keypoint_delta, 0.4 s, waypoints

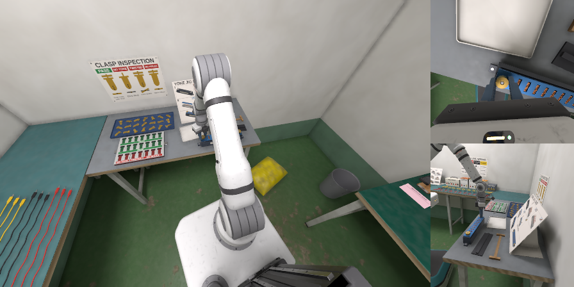R -81 692 626, 0 100 0, 80 0 60, 27. Camera 766, 0 77 64, 100 0 0

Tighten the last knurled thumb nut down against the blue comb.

R500500499484500498516500503
